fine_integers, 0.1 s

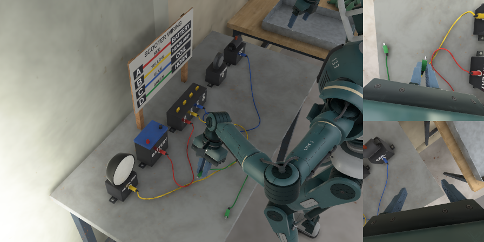R 370 -400 221, 20 -8 -98, -36 -93 0, 88. L 370 447 94, 6 30 -95, 98 -21 0, 12. Base. Camera 38 1103 1133, 36 -58 -73, -85 -53 0
37019,-39996,22111,30334,-5579,3268,8834,36967,44715,9371,-22748,-18335,-3559,1160,0,0,0

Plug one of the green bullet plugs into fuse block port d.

37007,-39995,22118,30340,-5579,3271,8834,39907,41221,9548,-24275,-16612,-3797,41,2,-1,-1
